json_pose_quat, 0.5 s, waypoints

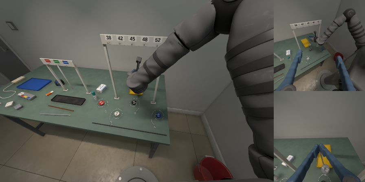R 659 -14 288, 94 1 -34, 1 -100 1, 0. L 238 221 588, 54 -61 -58, -76 -65 -3, 124. Camera 102 -3 631, 72 -3 -69, -4 -100 0
{"right": {"position": [0.659, -0.014, 0.288], "rotation": [0.001, -0.819, -0.008, -0.574], "gripper": 0.000}, "left": {"position": [0.238, 0.221, 0.588], "rotation": [0.182, 0.803, -0.379, 0.423], "gripper": 0.124}}

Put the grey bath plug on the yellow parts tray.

{"right": {"position": [0.773, -0.023, 0.280], "rotation": [0.001, -0.823, -0.003, -0.568]}}
